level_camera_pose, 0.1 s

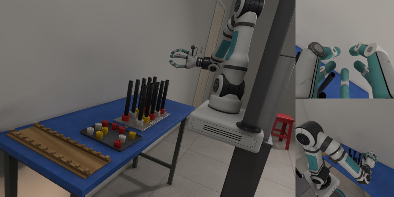R 173 87 1364, -96 3 28, 27 36 89, 39, tips 0 -27 146, 27 -8 147, 16 22 147, -16 22 147, -26 -8 146. Base. Camera 475, 4 26 96, 99 -17 0
R543522591404503528527536589039t500500500i500500500m500500500r500500500l500500500 B500500500

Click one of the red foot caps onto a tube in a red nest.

R538520583402508517519526595039t500499500i500500499l500500501
